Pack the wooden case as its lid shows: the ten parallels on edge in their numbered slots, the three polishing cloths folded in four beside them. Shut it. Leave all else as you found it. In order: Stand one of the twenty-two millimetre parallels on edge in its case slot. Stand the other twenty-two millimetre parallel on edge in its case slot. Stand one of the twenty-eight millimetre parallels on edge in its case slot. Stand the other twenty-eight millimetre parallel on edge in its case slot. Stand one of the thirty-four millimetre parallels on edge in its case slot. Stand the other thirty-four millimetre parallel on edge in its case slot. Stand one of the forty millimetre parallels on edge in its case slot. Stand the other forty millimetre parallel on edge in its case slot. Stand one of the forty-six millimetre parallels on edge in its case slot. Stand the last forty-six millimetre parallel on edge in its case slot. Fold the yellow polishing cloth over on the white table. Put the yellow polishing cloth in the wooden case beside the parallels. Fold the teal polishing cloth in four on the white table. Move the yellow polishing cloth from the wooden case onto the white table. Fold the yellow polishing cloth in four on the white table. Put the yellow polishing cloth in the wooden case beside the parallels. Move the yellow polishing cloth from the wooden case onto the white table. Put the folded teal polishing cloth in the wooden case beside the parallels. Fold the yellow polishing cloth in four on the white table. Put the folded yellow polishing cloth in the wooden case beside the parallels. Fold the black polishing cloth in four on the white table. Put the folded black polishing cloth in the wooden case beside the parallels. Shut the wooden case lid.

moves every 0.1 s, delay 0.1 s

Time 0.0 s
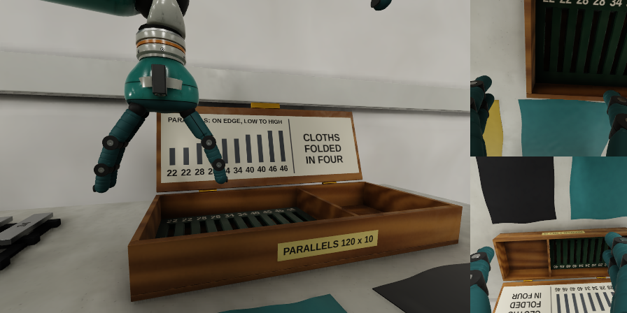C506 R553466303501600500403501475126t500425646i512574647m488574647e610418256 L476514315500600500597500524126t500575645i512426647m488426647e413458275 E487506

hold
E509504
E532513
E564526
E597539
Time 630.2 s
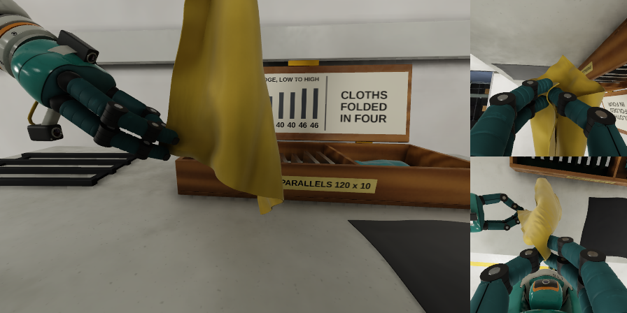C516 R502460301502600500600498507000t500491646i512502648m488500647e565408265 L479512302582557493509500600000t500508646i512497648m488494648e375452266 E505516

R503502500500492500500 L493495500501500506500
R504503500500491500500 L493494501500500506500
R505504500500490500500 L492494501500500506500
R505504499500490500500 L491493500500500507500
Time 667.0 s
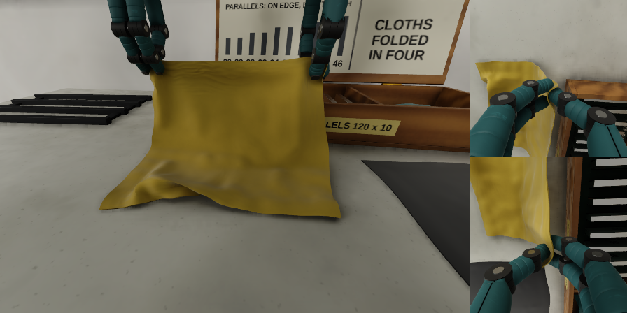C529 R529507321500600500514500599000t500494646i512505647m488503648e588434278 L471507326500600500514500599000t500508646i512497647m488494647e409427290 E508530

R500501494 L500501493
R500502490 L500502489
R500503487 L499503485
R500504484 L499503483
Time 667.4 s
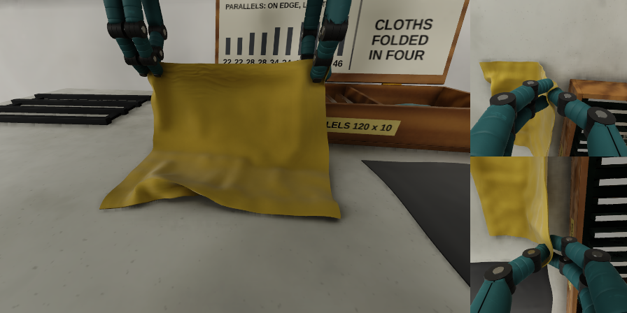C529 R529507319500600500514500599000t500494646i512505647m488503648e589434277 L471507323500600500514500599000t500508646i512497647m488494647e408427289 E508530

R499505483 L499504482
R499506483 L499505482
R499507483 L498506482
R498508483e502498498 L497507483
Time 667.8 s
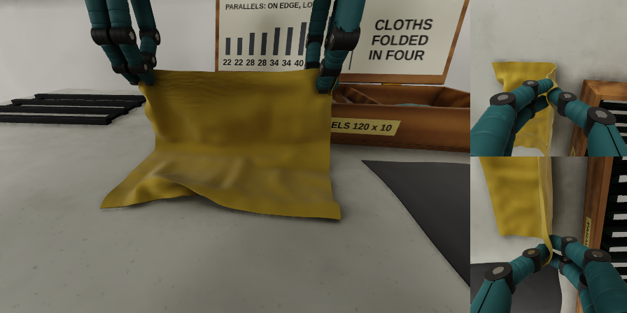C529 R529509311500600500514500599000t500494646i512505647m488503648e592434276 L470509315500600500514500599000t500508646i512497647m488494647e405427288 E508530

R498508484e501497498 L497508483
R498508485 L498509484
R498510486 L498510484
R498511486 L498511485
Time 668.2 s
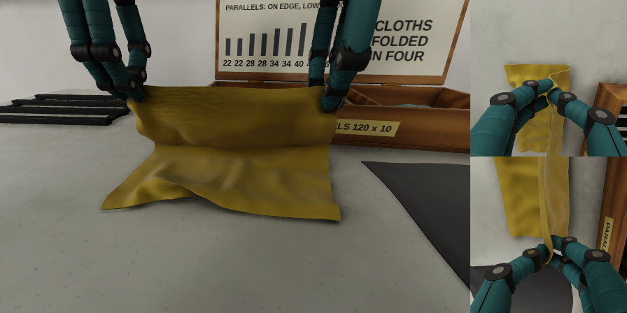C529 R528513304500600500514500599000t500494646i512505647m488503648e593434275 L469513308500600500514500599000t500508646i512497647m488494647e403427286 E508530

R499512487 L498512486
R499513488 L498513487
R498513488 L498514488
R498514489 L498515489
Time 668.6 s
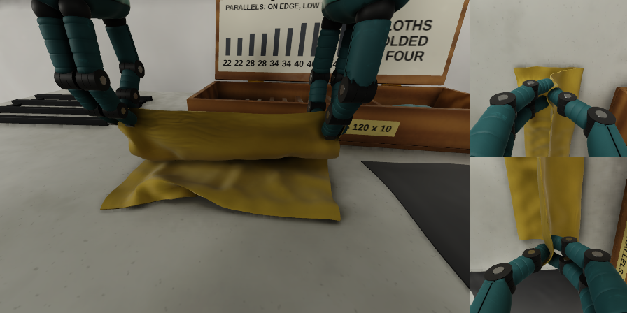C529 R527519298500600500514500599000t500494646i512505647m488503648e593435275 L468518301501600500514500599000t500508646i512497647m488494647e402429286 E508530

R499514490 L499515489
R499514490 L499515489500500501500e503503504
R499512492 L499514491e504502504
R499510494 L499512494e502502503
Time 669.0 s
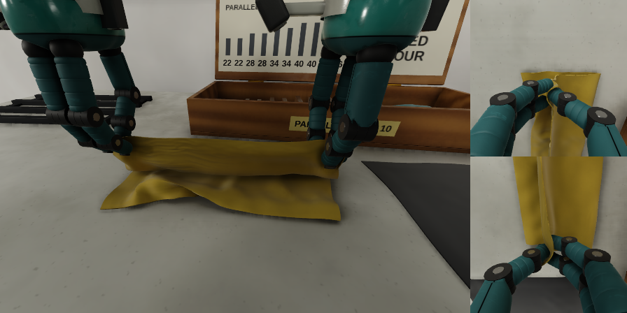C529 R526525294500600500514500599000t500494646i512505647m488503648e593438277 L468524296500600499514501599000t500508646i512497647m488494647e402431288 E508530

R499507497 L499507496
R500504498 L499504498
Re499495499
hold
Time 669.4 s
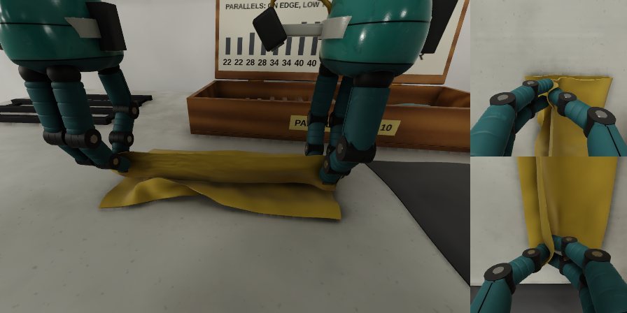C529 R526528292500600500514500599000t500494646i512505647m488503648e593439278 L467527294500600500514501599000t500508646i512497647m488494647e403431289 E508530

hold
hold
R500498501 L501498502
R500496503 L501495503
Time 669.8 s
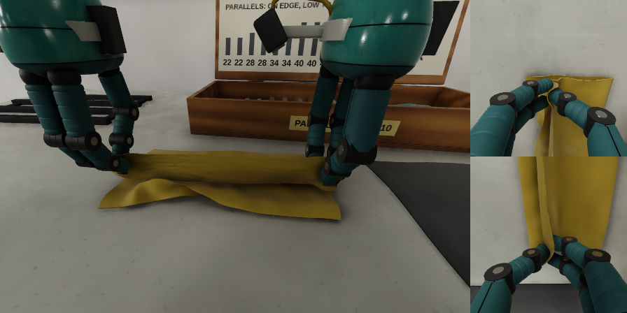C529 R526528292500600500514500599000t500494646i512505647m488503648e592438277 L467528294500600499514501599000t500508646i512497647m488494647e403431289 E508530

R501490507 L501489507
R501485510 L501484511
R501482512 L502481513
R502482513 L502481514
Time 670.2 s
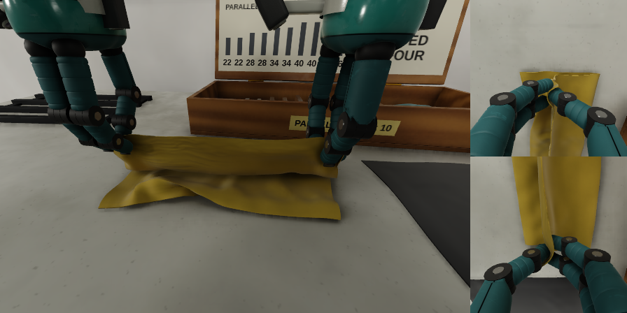C529 R526523295500600500514500599000t500494646i512505647m488503648e593437276 L468522298500600500514500599000t500508646i512497647m488494647e403430288 E508530

R502483515 L502482516
R502485517 L503484518
R503486518 L503485519
R503486519 L503486520
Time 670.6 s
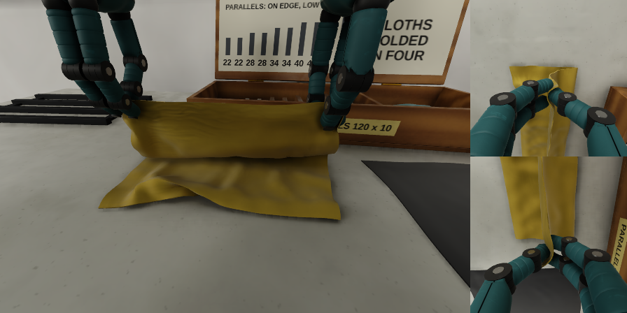C529 R527516302500600500514500599000t500494646i512505647m488503648e593434275 L469515305500600500514501599000t500508646i512497647m488494647e403428287 E508530

R502487520 L503488521e504496501
R502489521 L503490522e506496502
R503493521 L503493522e506500504
R503496522 L504496523e507501505
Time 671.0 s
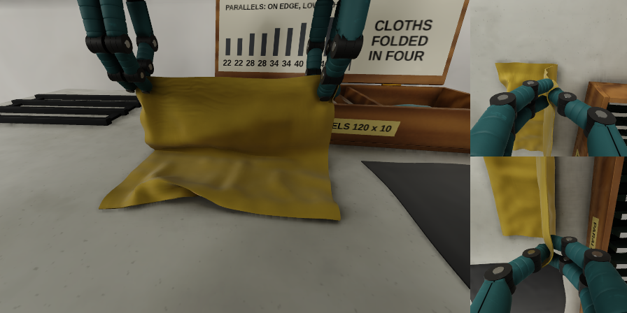C529 R529510311500600500514500599000t500494646i512505647m488503648e592434276 L470510315500600500514500599000t500508646i512497647m488494647e405427288 E508530

R503499522 L503500523
R503500522 L503502523
R502505520 L502506519
R501508515 L502508513
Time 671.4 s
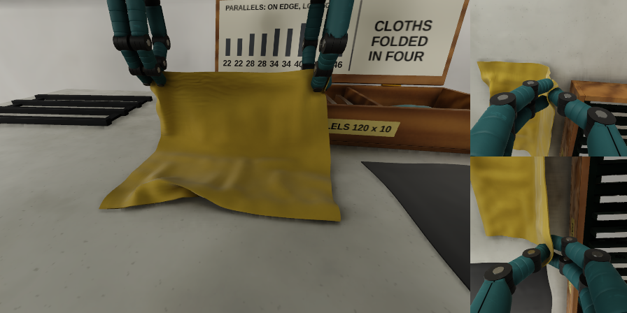C531 R527510321500600499513501599000t500494646i512505647m488503648e587436279 L469510325499600499513501599000t500508646i512497647m488494647e407428291 E508530

R500507504 L500507500501500499500
R499504492 L498504488
R498503483 L497502480
R498503479e506493495 L497502477
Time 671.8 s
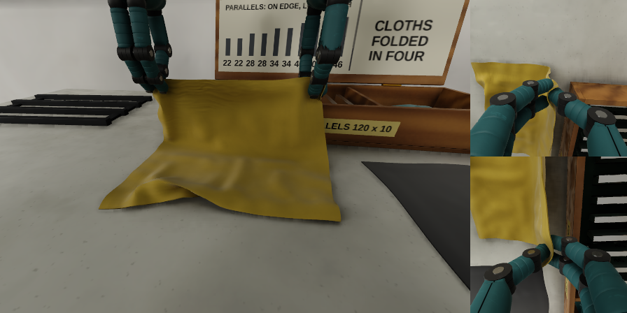C529 R529513323500600499514501599000t500494646i512505647m488503648e587438281 L470513326500600500514500599000t500508646i512497647m488494647e408430294 E508530

R498504478 L497504477
R497507478 L496507477e495497495
R497509479 L497509477
R498510479 L497510478
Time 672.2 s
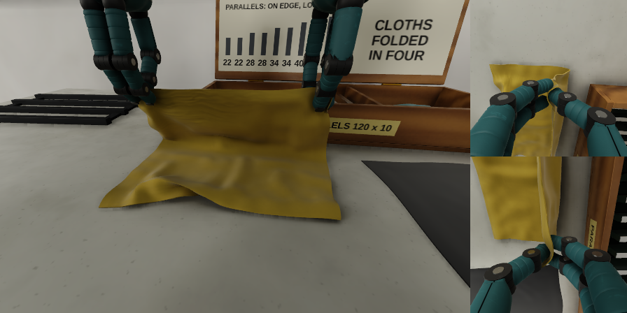C529 R529515311500600500514500599000t500494646i512505647m488503648e591436277 L470515313500600500514500599000t500508646i512497647m488494647e406428289 E508530

R498511479 L497512479
R497513480 L497513480
R497515482 L497514481
R498516483 L497516481
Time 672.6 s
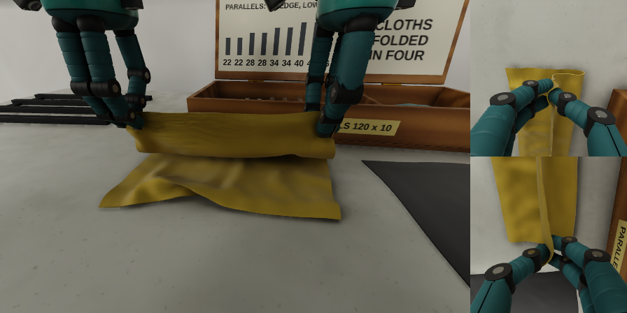C529 R527520302500600500514500599000t500494646i512505647m488503648e593436277 L469520304500600500514500599000t500508646i512497647m488494647e403429288 E508530

R498517485 L497517482
R498518486e497504503 L498518484
R498518487 L498519486e505504505
R499516489 L498518488
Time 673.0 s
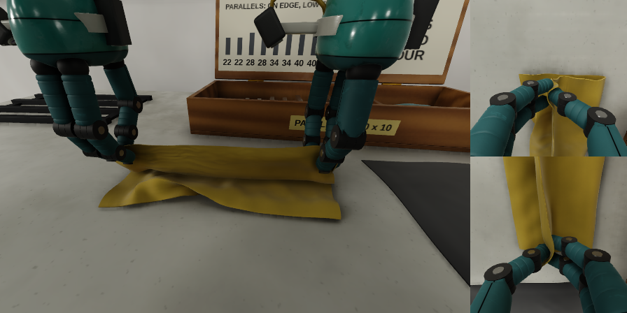C529 R526528296500600500514500599000t500494646i512505647m488503648e592439278 L467527296500600500514500599000t500508646i512497647m488494647e403432289 E508530

R499511492 L499512492
R500507495 L499507496
L500502499
hold
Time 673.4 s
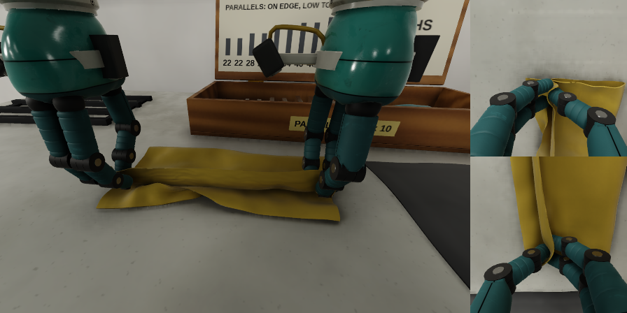C529 R526532293500600500514500599000t500494646i512505647m488503648e591441278 L467532293501600500514500599000t500508646i512497647m488494647e404433290 E508530

hold
hold
Rt500519490i500486493m500484492 L500500500500500501500t500481491i500515493m500515493
Rt500523486i500483490m500481489 Lt500477487i500518490m500518490
R499500499t500513492i500492494m500491494 L500499499t500487492i500508494m500509494
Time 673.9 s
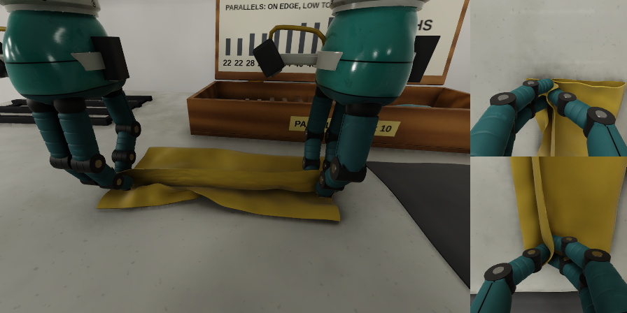C529 R526532293500600500514500599000t500494646i512505647m488503648e592441278 L467532293500600500514500599000t500507646i512498647m488494647e405434290 E508530

R499499498t500491498i500510499m500511498 L499499498t500507498i500487499m500491498
R500499498t500477500i500522500m500525499 L499499498t500522500i500478500m500479500
R500499498t500473501i500525501m500526500 L499499498t500525501i500473501m500476501
R500499498i500518501m500521501 L500499498t500519501i500479501m500482501
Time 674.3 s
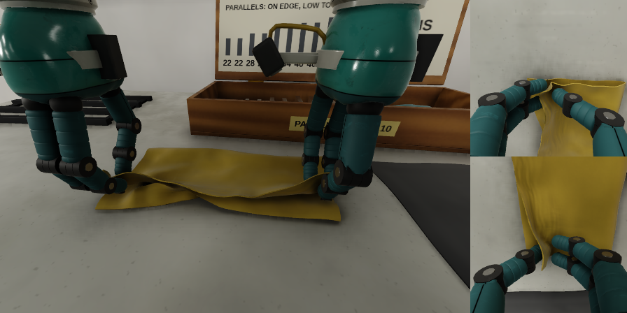C529 R526532292500600500514500599017t500483645i512517646m488516646e591441278 L467532292500600500514500599017t500518645i512486646m488483646e404433290 E508530

R500499498t500492500i500508500m500509500 L500499498t500508500i500489500m500492500
R500499498m500503500 L500500498t500501500
R499499498 L500500498
R499499498 L500499498
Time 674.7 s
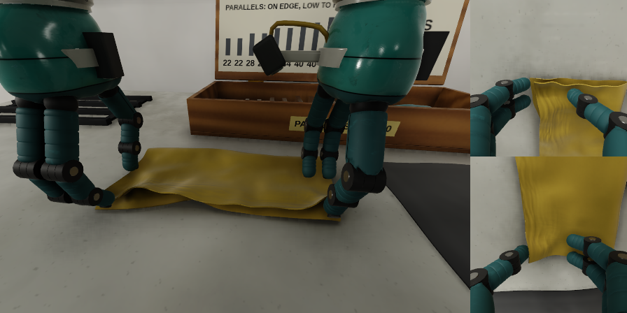C529 R526532291500600500514500599043t500469645i512529647m488529646e592440278 L467532291500600500514500599043t500531645i512471647m488471647e404433290 E508530

R500499497 L500498498
R500498498 L499497498
R500495498 L499495498
R501491498 L499491498
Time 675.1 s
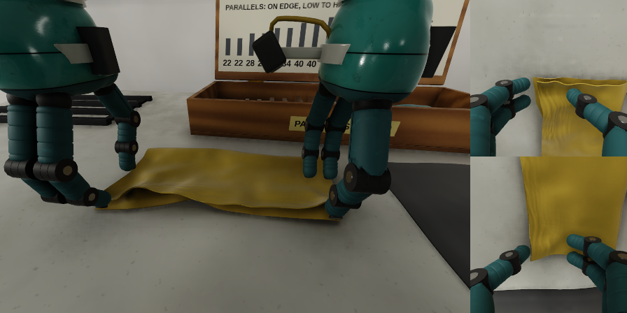C529 R526531290500600500514500599043t500469645i512529647m488529646e592440278 L466531290500600500514500599042t500530645i512471647m488471647e404433290 E508530

R501488497 L498488498
R501486497 L497486497
R501485497 L497484498i500501500
R501486498 L498486498
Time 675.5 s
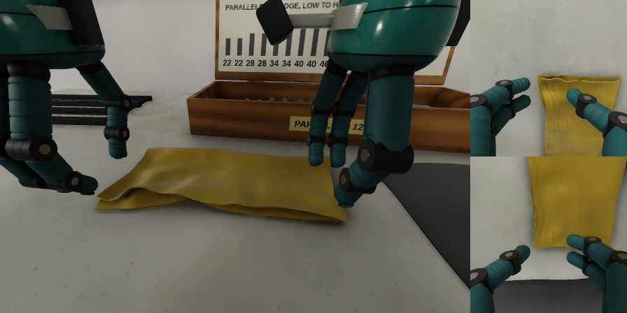C529 R526525289500600500514500599043t500469645i512529647m488529646e593437276 L465525289500600500514500599042t500530645i512470647m488471647e401430287 E508530

R501489498 L498489498
R501493499 L499493499
R501496500 L500496500
hold
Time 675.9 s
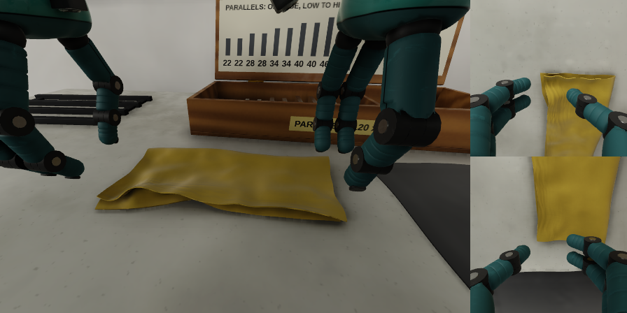C529 R527521288500600500514500599043t500469645i512529647m488529646e594435275 L465521289500600500514500599042t500530645i512471647m488471647e399428285 E508530

hold
hold
R500500500500499500500 L499500500
R500499500500498500500 L498499501
R501497502501494500500 L496497502
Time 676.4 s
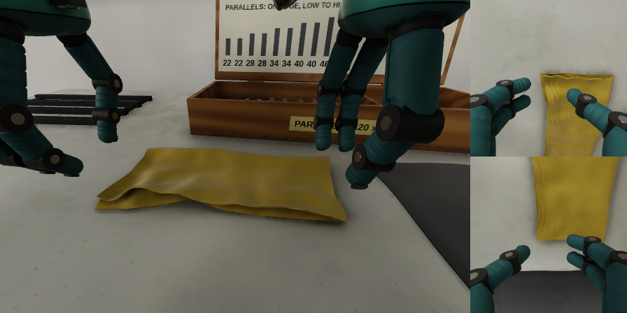C529 R527521288500600500513500599043t500469645i512529647m488529646e594434275 L465521289500600500514500599042t500530645i512471647m488471647e399428284 E508530

R502495503501490500500 L493494504
R502493503500486500500 L488492506
R503492504500484500500 L485490507
R503491505501483500500 L482488508
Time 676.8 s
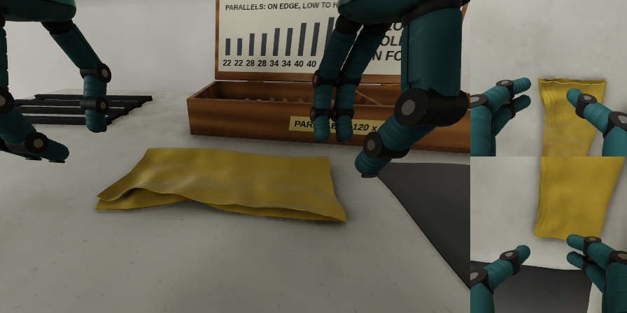C529 R527518290500600500496500600043t500469645i512529647m488529646e595434274 L461518291500600500514500599042t500530645i512471647m488471647e395428281 E508530

R503491504501482500500e504495496 L481486509e482498482
R504492504501482500500e504495496 L481486508e483498482
R504491505501482500500 L481486509e484501483
R503491505501482500500 L480487509e484502483
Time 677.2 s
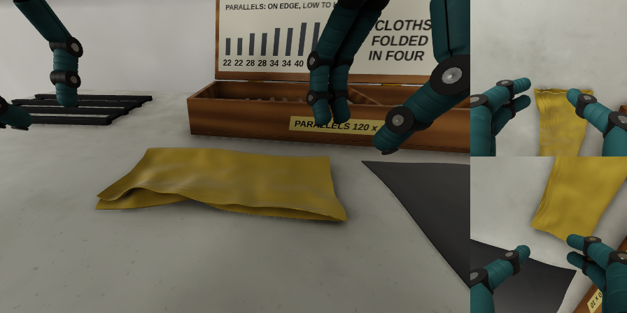C529 R529514292499600502469498595043t500469645i512529647m488529646e597433272 L453512295500600500514500599042t500530645i512471647m488471647e387428274 E508530

R503492504500482500500 L480487509
R502495504500482500500 L481487509
R502498504500482500500 L481488509500500500500
R501499504500483500500 L480490509
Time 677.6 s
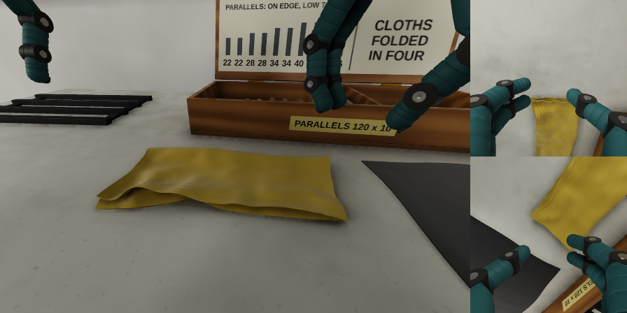C529 R530511293499600502444498583043t500469645i512529647m488529646e599433271 L444506299500600500514500599042t500530645i512471647m488471647e381429267 E508530

R501500504500483500500 L479491510
R501502503501482500500 L479494510
R501502503501482500500 L478496510
R500502504500482500500e500502501 L478497510
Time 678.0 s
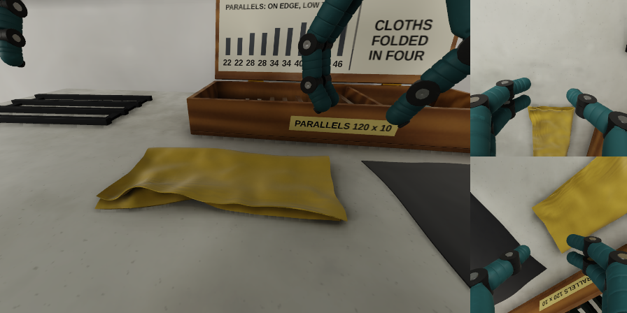C529 R531512295498600502424498565043t500469645i512529647m488529646e600435271 L435503303500600500514500599042t500530645i512471647m488471647e376432261 E508530

R500501504500482500500e499501501 L477497510
R500502504500482500500e501503501 L477497510
R500502503500482500500e502504501 L477498510
R500501503500483500500 L479498510
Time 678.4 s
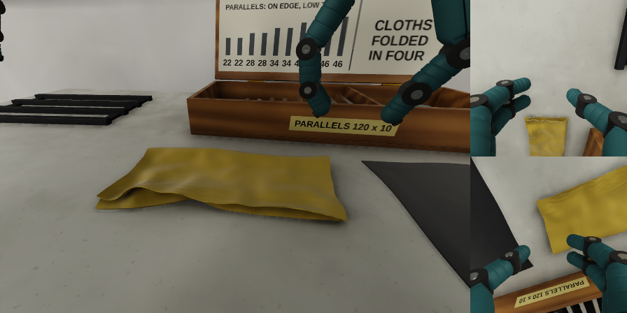C529 R531513297498600501409498542043t500469645i512529647m488529646e600436272 L425502308500600500514500599042t500530645i512471647m488471647e373434256 E508530

R501502503500484500500 L481498509
R500502503500486500500 L485498507
R500501503500488500500 L489499505
R500501502500492500500 L494500503
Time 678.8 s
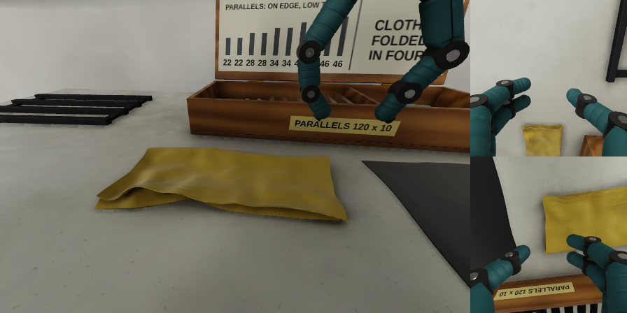C529 R531513298498600500402498519043t500469645i512529647m488529646e600438273 L418501311500600500514500599042t500530645i512471647m488471647e371436254 E508530

R500500501500496500500 L497500501
R500500500
hold
hold
R501500500 L502500500499501500500
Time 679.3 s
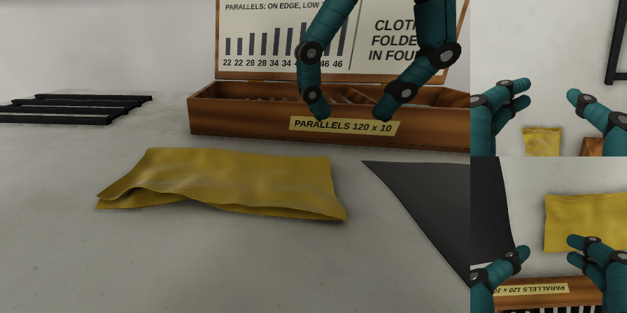C529 R531513298498600500401498514043t500469645i512529647m488529646e600439273 L416501312500600500514500599042t500530645i512471647m488471647e371436253 E508530

L503500500499502500500
R503499500 L507502499500506500500
R505499500 L512503498500510500500t500499500m500501500
R509498500 L517504497500514501500
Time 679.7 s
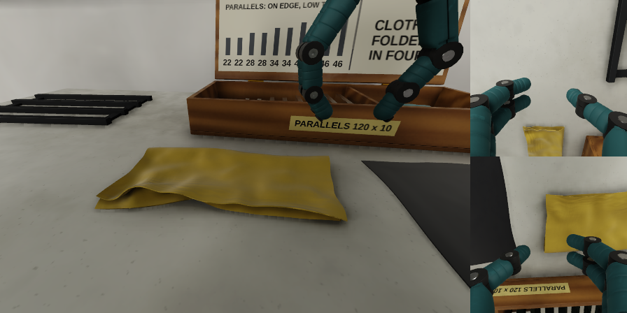C529 R531513298498600500401498514043t500469645i512529647m488529646e601439272 L418501312500600500519500598042t500530645i512471647m488471647e371436254 E508530

R512497500i500501500m500501500 L520505496500517501500
R515496500 L521506496499518500500i500501500m500501500e509493512
R518495500t500499500 L522506496499518500500t500499500
R520494499i500501500e515496486 L522505497500518500500t500496499i500503499m500503499
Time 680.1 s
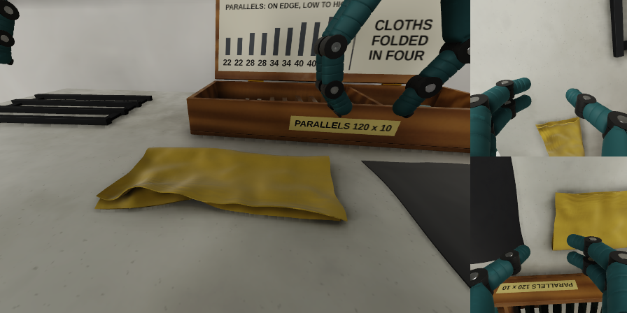C529 R537512298498600500401498514043t500469645i512529647m488530646e605438269 L426503310499600499542501591041t500529645i512471647m488472647e374434259 E508530

R521494499i500501500m500501500e515495485 L522505497500518500500t500499500i500501500m500501500
R521494500t500499500e515497485 L521505496499518500500t500496499i500503499m500503499
R521494500t500499500i500501500m500501500e514497485 L521506496499518500500t500500501i500499500m500500501
R522493500i500501500m500501500 L522505496500518500500i500500501
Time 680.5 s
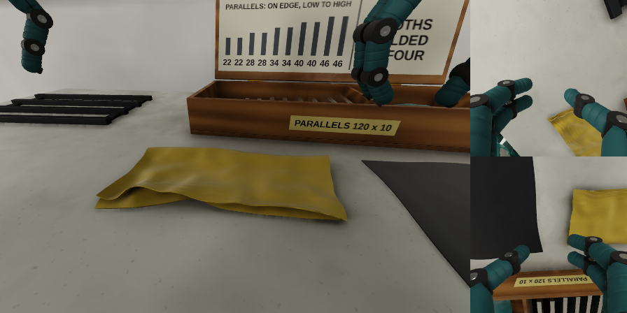C529 R546509298498600500401498514045t500469645i512530647m488530646e611437263 L435506308499600498565502576037t500527645i512473646m488473646e379431265 E508530

R522495499500500500500t500499500i500502500m500501500 L522506496500518501500i500500501
R522495499t500499500m500501500 L522506497500518500500t500501500
R521494500t500498500m500501500 L521507497500517500500
R521493500m500501500 L521508496500517500500
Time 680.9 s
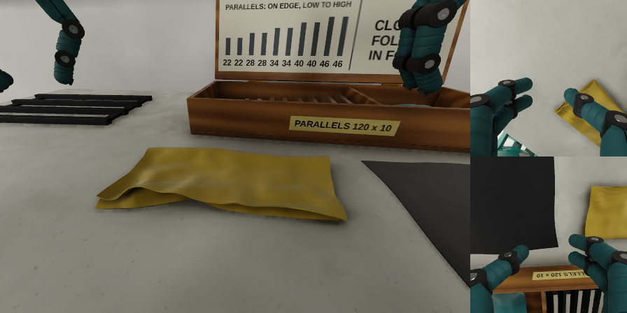C529 R555507298497600500401497514047t500468645i512532647m488531646e618437256 L445508307498600499583503555037t500527646i512473647m488473647e384430272 E508530

R521494500i500501500m500502500 L522509496500518500500e516497515
R522494500 L522510496500518500500m500501499e518495515
R522494500t500499500i500501500 L521510496500517500500e518498515
R520494499i500501500 L521510496500517500500
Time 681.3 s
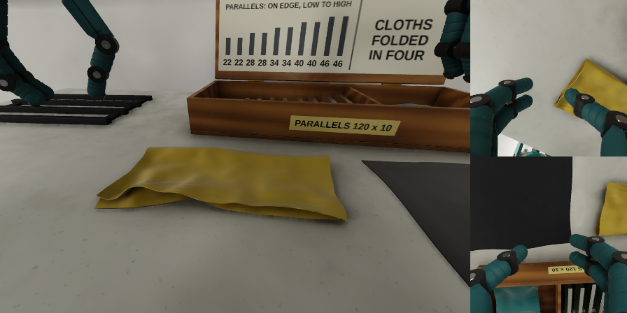C529 R565504297497600500401497514049t500466645i512532647m488533646e623437249 L454512305497600499595503531037t500528646i512474647m488473647e391428278 E508530

R518496499i500501500m500501500 L521511496500518500500
R516495500i500501500 L521509496500518500500
R513497500 L520509496500516500500
R509498500 L518508497500514500500
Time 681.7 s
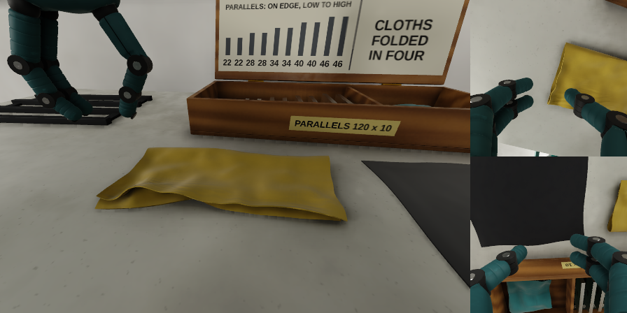C529 R573502297497600500401497514051t500466645i512533647m488533646e626437243 L463516303497600500600503505037t500528646i512474647m488474646e399429285 E508530

R506498500 L514507497500512499500
R504499500 L508505498500508499500
L504502499
L502500500500501500500
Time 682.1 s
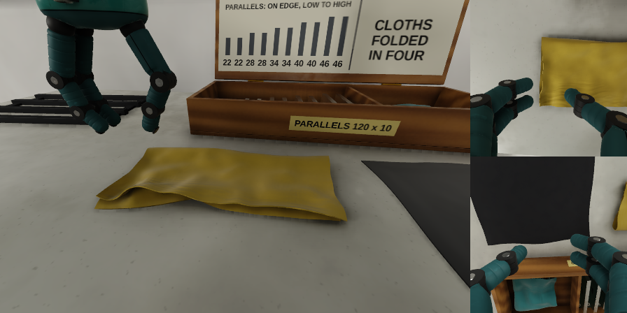C529 R576501297497600500401497514051t500466645i512533647m488534646e627437241 L469519302497600500599503487037t500528646i512474647m488474646e404431289 E508530

hold
hold
L499501500
L499503500
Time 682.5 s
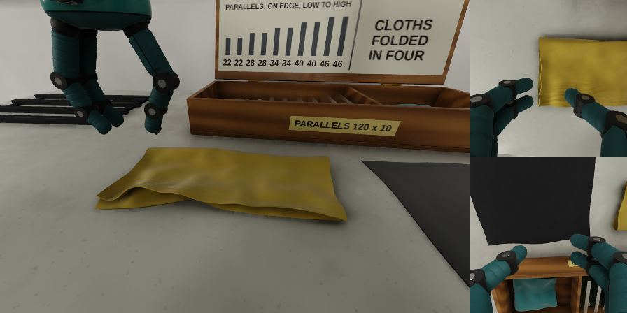C529 R576501297498600500401498514051t500466645i512533647m488534646e627437241 L470519302497600500599503486037t500528646i512474647m488474646e405431289 E508530

L500507500
L500511500500500499500
L500515500e501504503
L500518500500500499500
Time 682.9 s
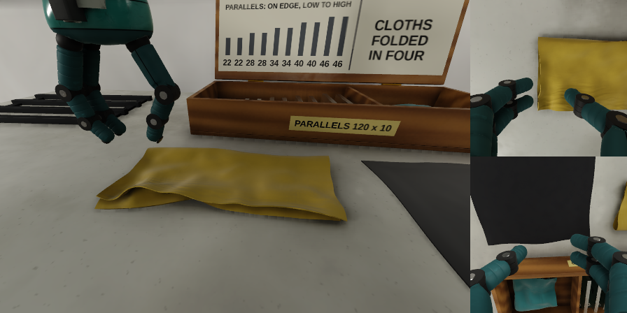C529 R576501297498600500401498514051t500466645i512533647m488534646e627437241 L470523302498600500599502486037t500528646i512474647m488474646e405432290 E508530

L501518500500500499500
L500517500500500499500
L500514501500500499500
L500512500
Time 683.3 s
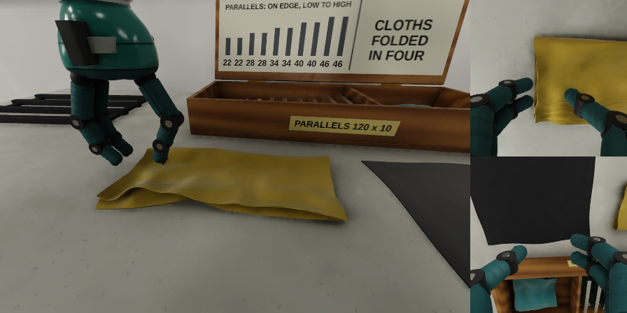C529 R576501297498600500401498514051t500466645i512533647m488534646e627437241 L470531302500600500599500486037t500528646i512474647m488474646e406435292 E508530

L500509500
L500506500
L500505500
L500504500
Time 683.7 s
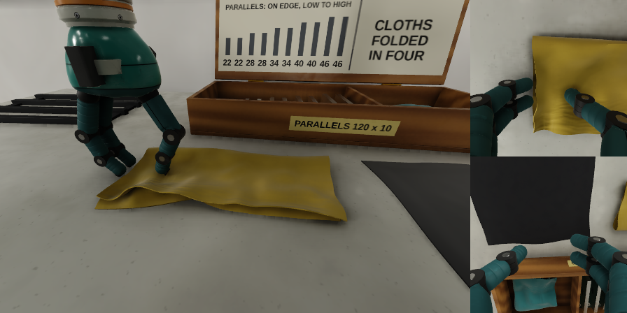C529 R576501297498600500401498514051t500466645i512533647m488534646e627437241 L470534302500600500599500486037t500528646i512474647m488474646e406438293 E508530

L500503500
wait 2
Lt500496500i500505500m500504500
hold
Lt500496500i500505500m500504500
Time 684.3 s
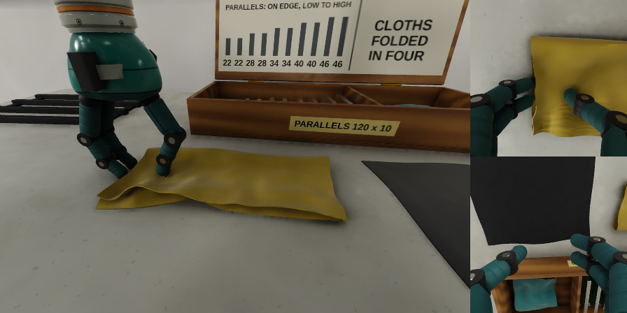C529 R576501297498600500401498514051t500466645i512533647m488534646e627437241 L470535302501600500599499486035t500527645i512474647m488475646e406439294 E508530

Lt500496500i500505500m500504500
Lt500496500i500505500m500504500
Lt500496500i500505500m500504500
Lt500496500i500506499m500504500
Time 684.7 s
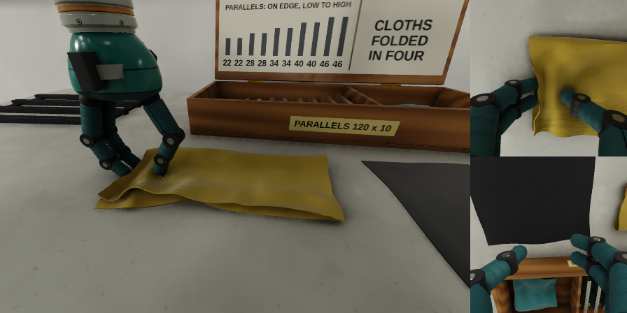C529 R576501297498600500401498514051t500466645i512533647m488534646e627437241 L470535302501600500599499486025t500522645i512480647m488480646e406439294 E508530

Lt500496500i500506499m500504500
Lt500496500i500505500m500504500
Lt500496500i500504500m500504500
Lt500496500i500504500m500504500
